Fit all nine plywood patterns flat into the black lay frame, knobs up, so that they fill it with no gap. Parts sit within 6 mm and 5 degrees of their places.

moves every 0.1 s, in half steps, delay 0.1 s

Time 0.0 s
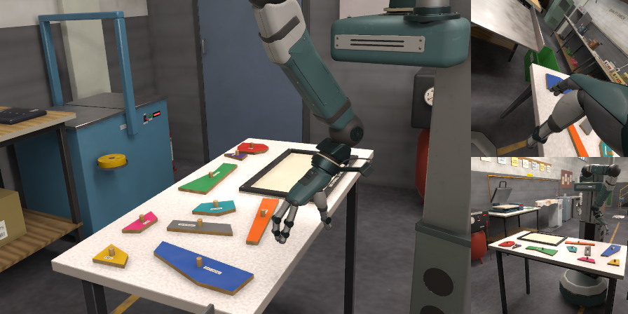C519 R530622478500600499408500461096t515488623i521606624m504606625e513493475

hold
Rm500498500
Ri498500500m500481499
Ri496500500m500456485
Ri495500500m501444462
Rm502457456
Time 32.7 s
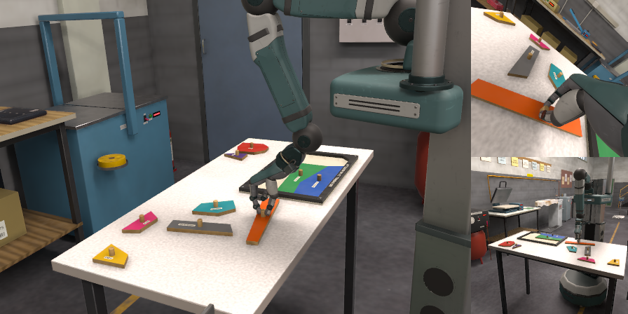C519 R510635536494599491414500550001t515534624i516557625m506544571e514500540

R500490500m500500497
R500478500
R501458504500502500500m500500497
R502438511496508499500
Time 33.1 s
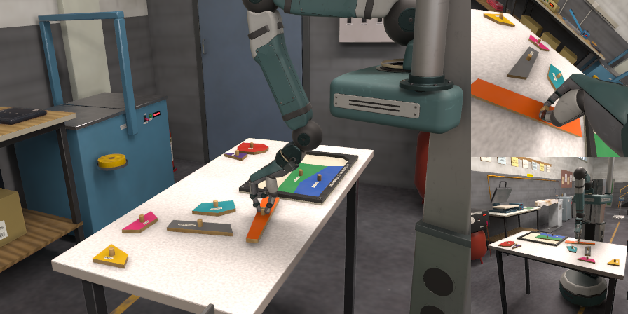C519 R509632536494599491414500551001t515534624i516557625m506544568e515495540

R504432529487524495500
R508434549477542493500m500500497
R510448559473552492500
R512462558471554492500
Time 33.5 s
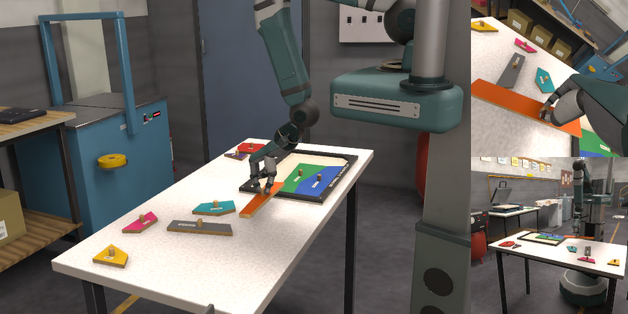C519 R511618543494598480427509568001t515534624i516557625m506544565e524476545

R511474555471554490500
R511480553471554490500m500501499
R514482552473556490500
R514482550473556492500
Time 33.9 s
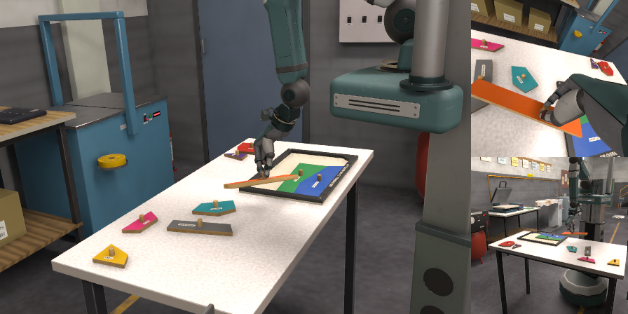C519 R512613553489592463460530587002t515534624i516557625m506545563e534468550

R514484548475556491500
R515484546476556489500
R515484544476556489500
R516484542476558489500
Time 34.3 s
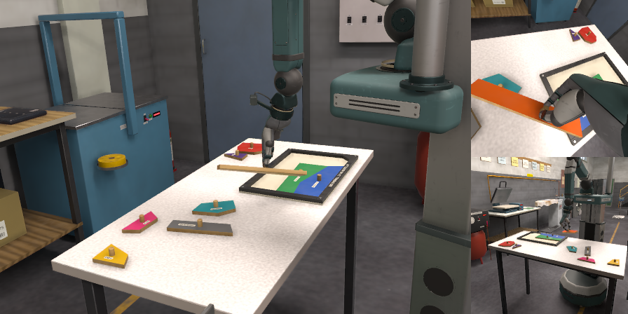C519 R514609562478585453500548588002t515534624i516557625m506545563e540464554

R514486542478558487500
R514488542479556485500
R514490540481556486500
R514492540481556484500
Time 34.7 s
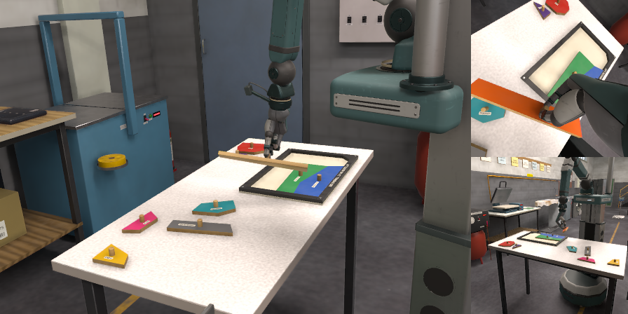C519 R517606571466580452540559570002t515534624i516557625m506545563e544463557

R514494538481558482500
R513496537484558480500
R511496537484556478500
R511498537485556476500
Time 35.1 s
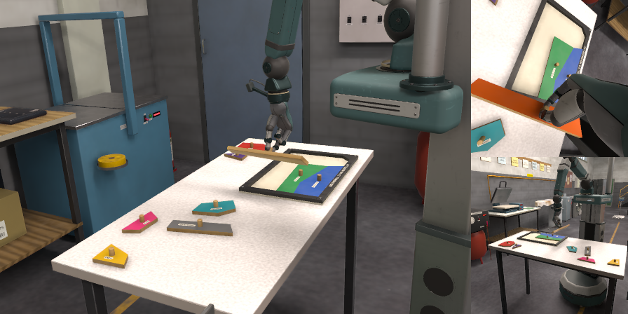C519 R519605580457580458572558538002t515534624i516557625m506545563e546465561

R512500539487556475500
R512502539489554475500
R512504541490554471500
R512506541490554469500
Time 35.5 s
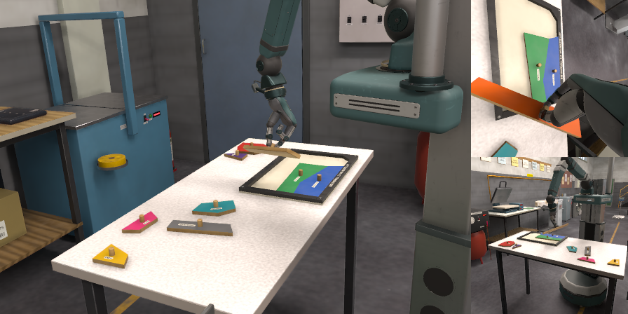C519 R522605588457585468589545500002t515534624i516557625m506545563e547472567

R511510545491554467500
R512512548493552468500
R514516550493550466500
R516518552493548466500
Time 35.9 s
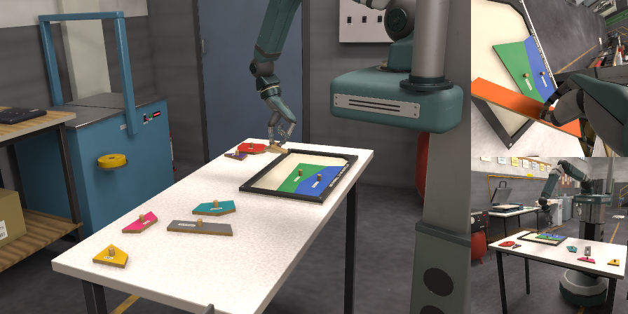C519 R525608599468592478590522462002t515534624i516557625m506545563e546484574

R516524550494542470500
R515528546497534475500
R511528533499522484500
R506526520500512492500
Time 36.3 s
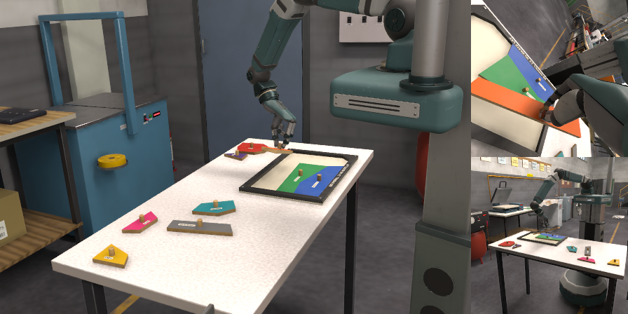C519 R529613609482597481578502437002t515534624i516557625m506545563e548500580

R502520509501506496500
R502514502
R500506500
hold
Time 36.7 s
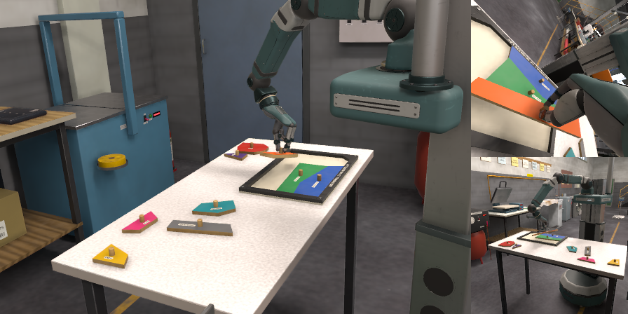C519 R530617611484597482575500434002t515534624i516557625m506545563e548505581

hold
R500508500500498502500
R500516498499496504500
R500530498
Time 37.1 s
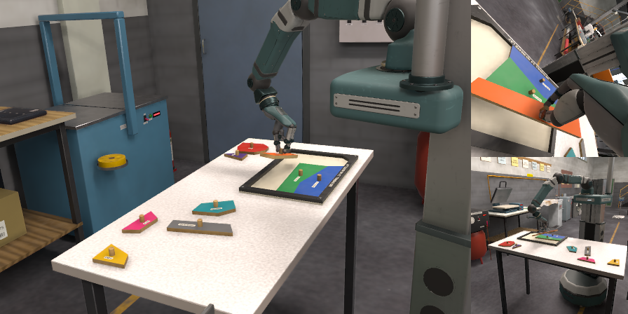C519 R530618611484597482576501435002t515534624i516557625m506545563e548506581

R500542500
R495548495502500500500
R492546490504500499500
R492540490
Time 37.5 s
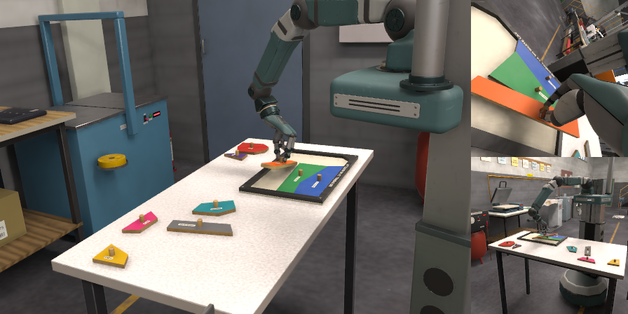C519 R529627610483597482576501435002t515534624i516557625m506545563e547513581

R495536493
R499526494
R501514494
R504506491
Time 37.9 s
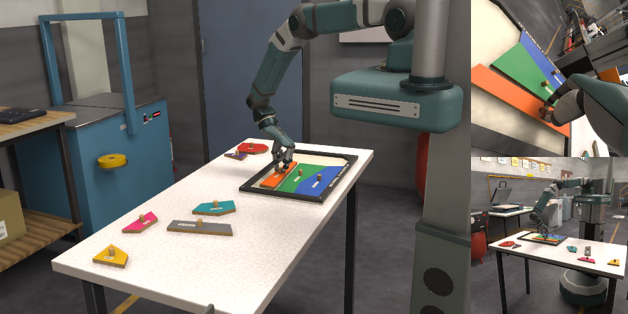C519 R528634609484597483576502436002t515534624i516557625m506545563e546518581

R505500487
R505500487500500498500
R504500489
R504500493
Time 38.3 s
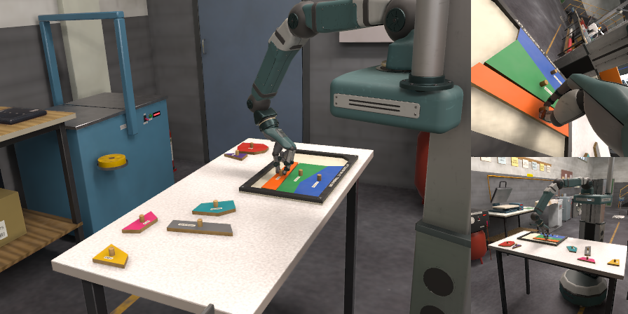C519 R529634606484597484576501435002t515534624i516557625m506545563e545516580

R503500495500500500500
hold
hold
Rt500507498i501493498
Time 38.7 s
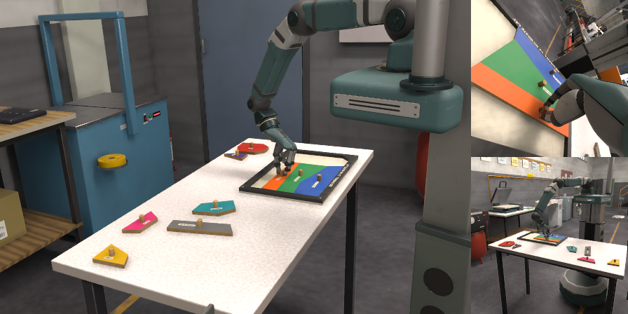C519 R529634605485597484576501435003t515533624i516557625m506545563e545515580

Rt500503499i500498499
Rt500499500i500501500
Rt500497500i500503500
Rt500495500i499505500
Rt500490500i499512500m500498503
Rt500492500i499510500m500499503
Rt500496500m500499507
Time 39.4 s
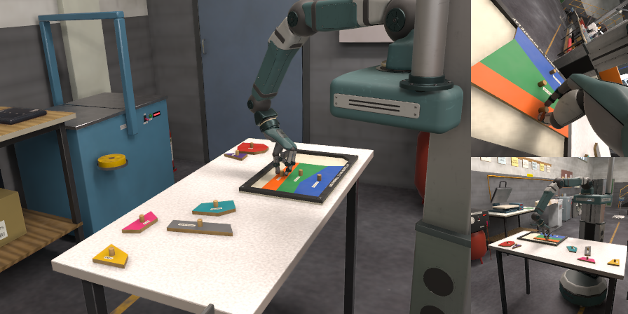C519 R529634605485597484576501435014t515526624i515565625m506544564e545515580

Rm500500504
Rt500501500
R500498500m500499504
R500488500
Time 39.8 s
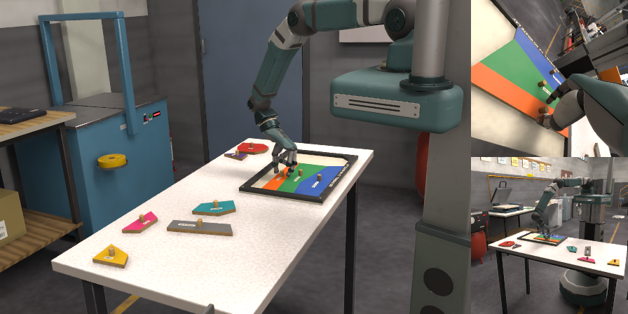C519 R529634605485597484576501435018t515524624i515570625m506544569e545515580

R498476498500498500500
R491460486501490506500m500500502
R484450470501478515500m500501502
R474456450501460525500
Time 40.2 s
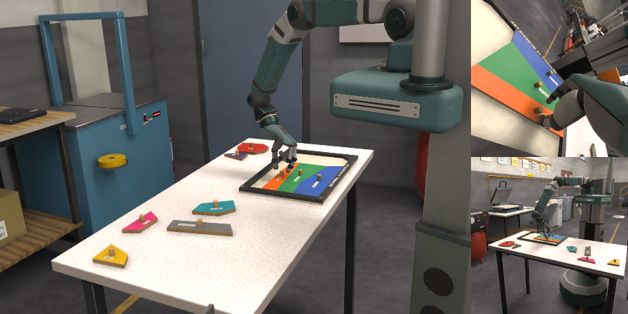C519 R528628603482597483579504439017t515524624i515570625m507542573e544504579

R467470434499446535500
R466482429500436539500
R469488432500432539500
R472492439500430539500
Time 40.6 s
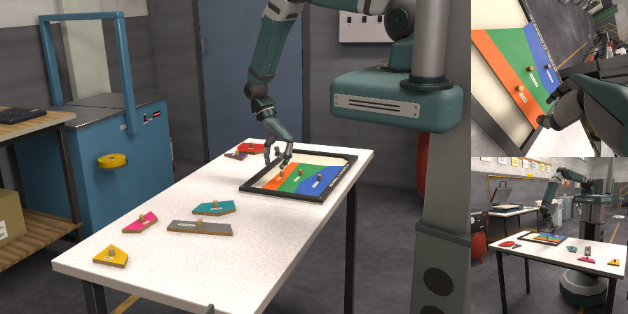C519 R521622589467591473593526475017t515524624i515570625m507543574e539488570

R475494444502430537500
R475494446503428535500
R474492448504428531500
R476492450506426530500
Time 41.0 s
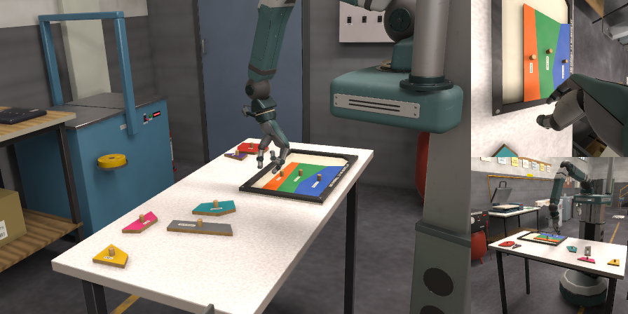C519 R515620576464582456583550524017t515524624i515570625m507543574e536480563

R477494452508426528500
R477496452509426526500
R475496452509426524500
R475496452512424523500
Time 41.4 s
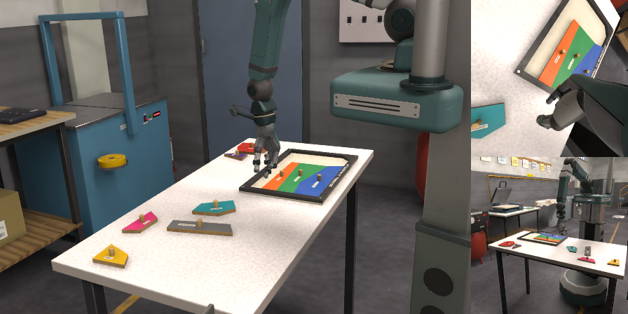C519 R510619564476578443547561564017t515524624i515570625m507543574e533475556

R477496452514424521500
R478496450514426519500
R476498448517424518500
R476500448517424516500
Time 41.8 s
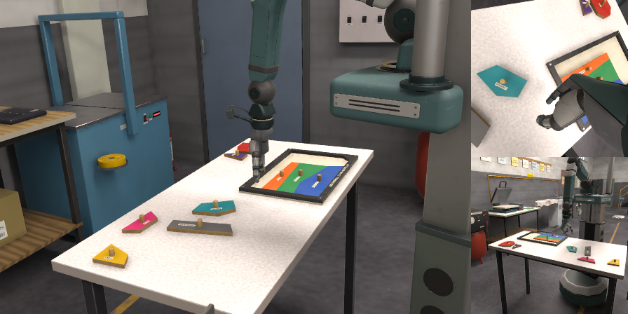C519 R506618554496582443496557582017t515524624i515570625m507543574e529473548

R479500446519426516500
R479500444521426517500
R479500443521426515500
R480502441523426515500
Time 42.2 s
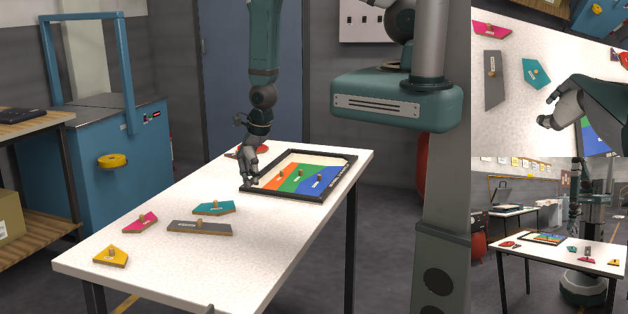C519 R502619543514590459445542572017t515524624i515570625m507543574e524473540

R480504439525426516500
R483504437525426516500
R485504436528428514500
R485506434528428514500
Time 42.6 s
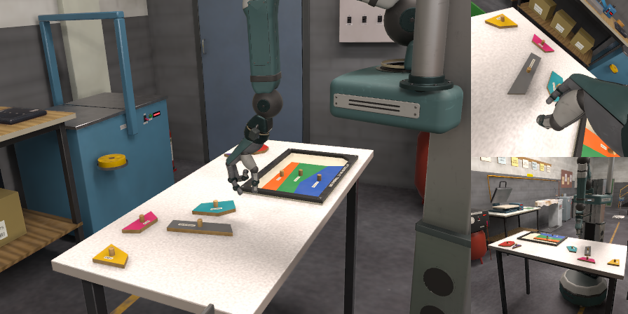C519 R499620532519597486410523538017t515524624i515570625m507543574e519474529

R488508432529430516500
R488508430531430517500
R491510429531430517500
R489510426533432519500
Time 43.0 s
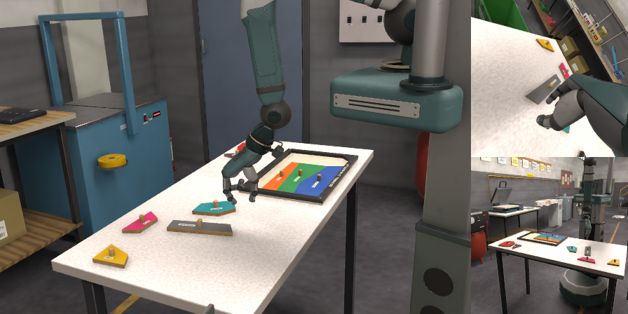C519 R496621520507598516401509490017t515524624i515570625m507543574e514479517

R491510425531434519500
R494510431527442518500
R496508440521454515500
R498508453516466512500
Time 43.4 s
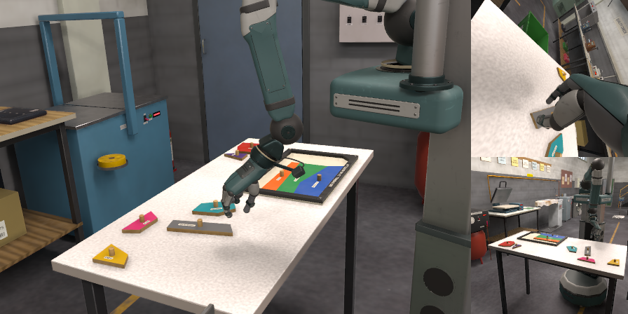C519 R493623506482592535414503449017t515524624i515570625m507543574e511486504

R497506467511476508500
R498504479505486505500
R499502485504492503500
hold
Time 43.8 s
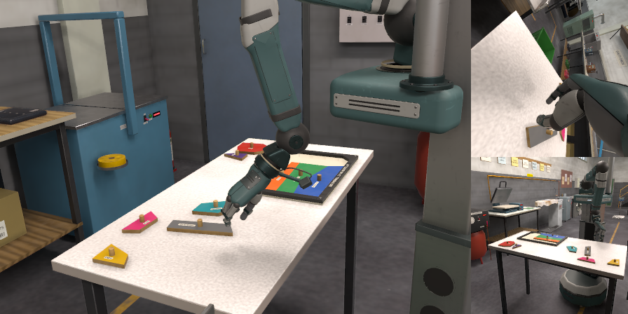C519 R492624500472588538423503436017t515524624i515570625m507543574e511488499

hold
hold
B504500500
B515500500
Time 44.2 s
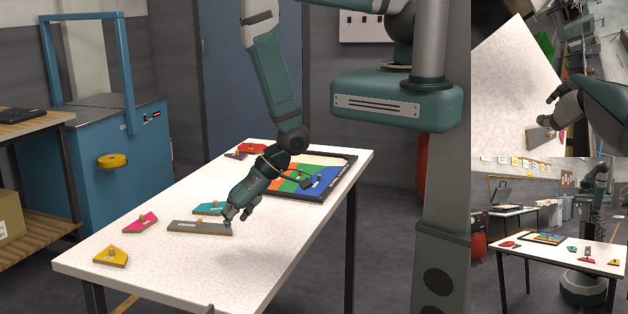C519 R492624500471588538424503436017t515524624i515570625m507543574e510488499

B531500500
B545500500
B553500500
B555500500
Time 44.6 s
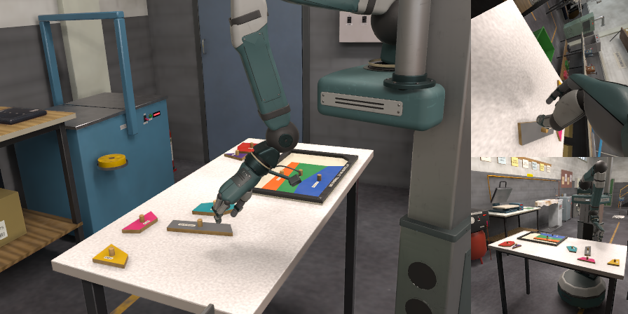C519 R482624510471588538424503436017t515524624i515570625m507543574e499488512

B550500500
B540500500
B525500500
B510500500
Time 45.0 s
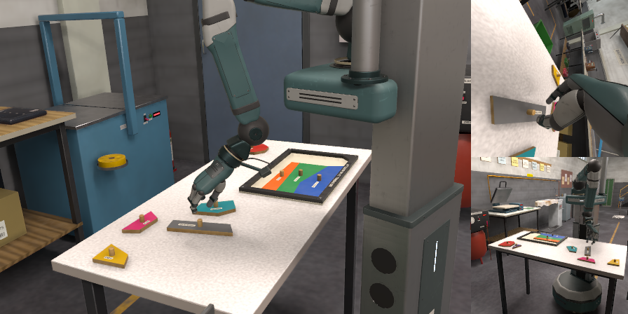C519 R468624524471588538424503436017t515524624i515570625m507543574e487488524

hold
hold
hold
hold
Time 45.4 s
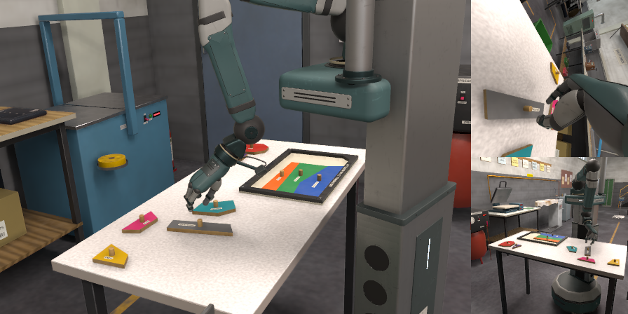C519 R468624525471588538424503436017t515524624i515570625m507543574e487488524

hold
hold
R500508500t500501500i500499500
R500518502t500505499i501495499m500500499
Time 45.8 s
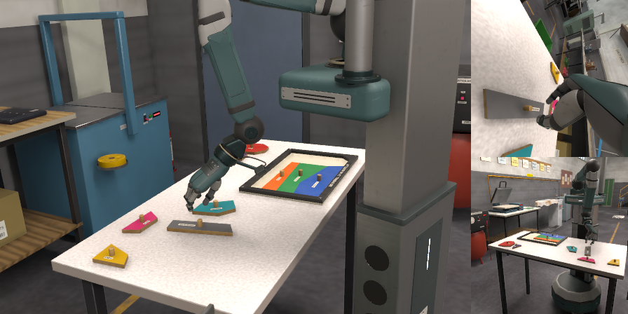C519 R468624525471588538424503436017t515524624i515570625m507543574e486489524

R500530502t500503500i500497500m499500500
R500540502t500503499i500497499
R500540502t500498500i500502500m500500501
R502534500t500503500i500497500m500501500
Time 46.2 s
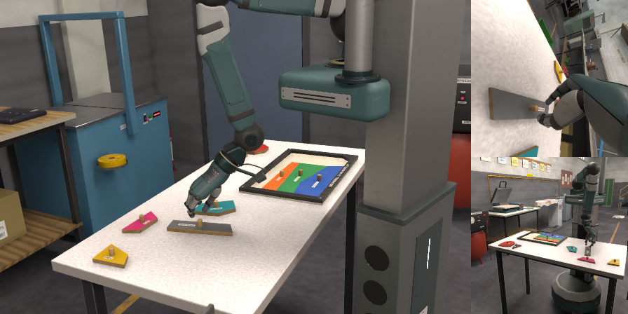C519 R468631525471588538423503436012t515528624i515566625m506543574e484497524

R502522500t500507499i501494499m500500497
R500512500t501509498i501491498
R500506500t500498501i500502501m500500501
Ri499505501
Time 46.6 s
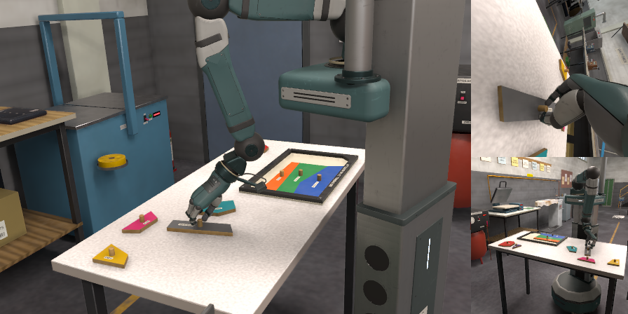C519 R468635525471588538423503436003t516533623i516561624m506543571e484500524

hold
hold
R500498498t500506500i500496500
R501498496t500507500i500497501
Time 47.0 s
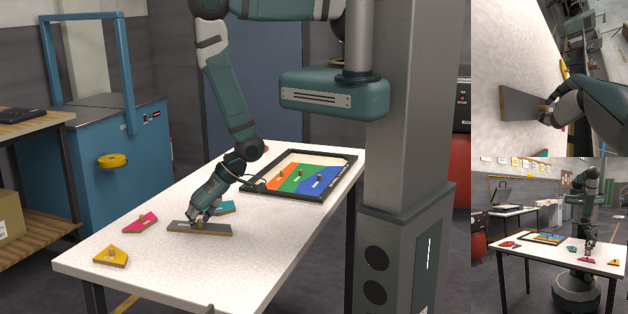C519 R468635525471588538423503436011t515529625i515566625m506544574e484500524

Ri500496500
Rt500506500i500495500
Rt499505500i500494500
Rt499505500
